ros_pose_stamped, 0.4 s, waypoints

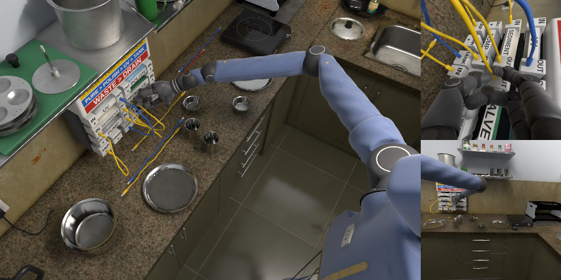R 1026 -503 265, 81 45 -38, 35 15 93, 0, tips 0 -8 169, 15 9 174, -15 -26 119. Base. Camera 414 370 1502, 17 -53 -83, -95 -30 0
pose: {position: {x: 1.0262, y: -0.5033, z: 0.2647}, orientation: {x: 0.434, y: 0.707, z: 0.487, w: 0.274}}
gripper: {position: 0.0000}
thumb: {thumb_x: 0.0000, thumb_y: -0.0079, thumb_z: 0.1694}
index: {index_x: 0.0152, index_y: 0.0086, index_z: 0.1737}
middle: {middle_x: -0.0152, middle_y: -0.0257, middle_z: 0.1190}
base: {forward: 0.0000, left: 0.0000, turn_left: 0.000}

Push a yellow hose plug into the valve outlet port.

pose: {position: {x: 1.0430, y: -0.5062, z: 0.2652}, orientation: {x: 0.436, y: 0.705, z: 0.487, w: 0.276}}
thumb: {thumb_x: 0.0000, thumb_y: 0.0152, thumb_z: 0.1543}
index: {index_x: 0.0152, index_y: -0.0125, index_z: 0.1609}
middle: {middle_x: -0.0152, middle_y: -0.0253, middle_z: 0.1195}
base: {forward: -0.0001, left: 0.0000, turn_left: 0.000}
